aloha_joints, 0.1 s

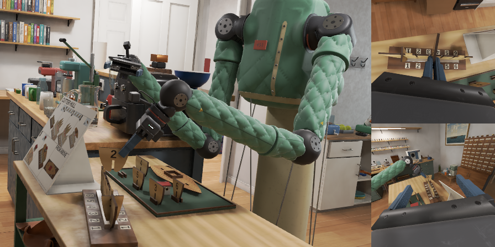R joints 12 -4 29 129 64 -84 129, 680 -309 395, 78 63 -7, 63 -76 15, 110. L joints 40 10 -25 80 37 -76 161, 978 53 194, 44 -43 -79, -69 -72 0, 5. Torso joints 901. Base. Camera 1767 903 466, -77 -62 -15, -64 76 9
[0.690, 0.182, -0.445, 1.396, 0.654, -1.319, 2.819, 0.05, 0.202, -0.077, 0.506, 2.255, 1.118, -1.461, 2.246, 1.00, 0.901, 0.000, 0.000, 0.000]

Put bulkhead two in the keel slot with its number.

[0.683, 0.127, -0.345, 1.349, 0.527, -1.312, 2.839, 0.00, 0.202, -0.077, 0.507, 2.255, 1.119, -1.461, 2.245, 1.00, 0.901, 0.000, 0.000, 0.000]
